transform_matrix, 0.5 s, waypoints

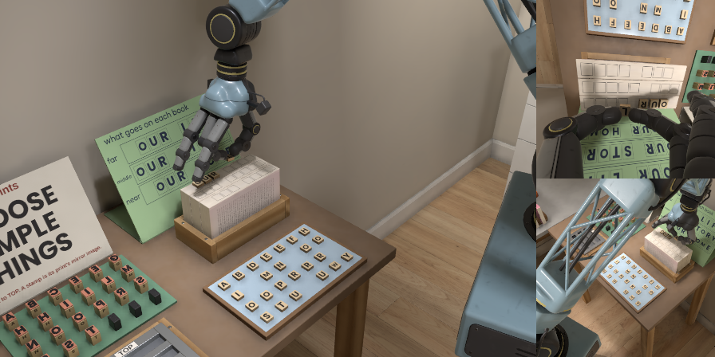R 727 -117 942, 3 14 -99, 28 95 14, 10, tips 0 -19 157, 30 106 171, 0 14 160, -30 106 171. Camera 131 787 1608, 40 -73 -56, -88 -47 -2
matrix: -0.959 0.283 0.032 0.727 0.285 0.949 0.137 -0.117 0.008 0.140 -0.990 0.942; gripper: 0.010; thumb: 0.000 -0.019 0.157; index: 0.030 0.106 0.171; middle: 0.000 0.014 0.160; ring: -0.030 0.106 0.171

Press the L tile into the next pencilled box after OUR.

matrix: -0.958 0.283 0.037 0.729 0.285 0.949 0.134 -0.119 0.003 0.139 -0.990 0.937; gripper: 0.000; thumb: 0.000 -0.016 0.156; index: 0.030 0.106 0.170; middle: 0.000 0.012 0.158
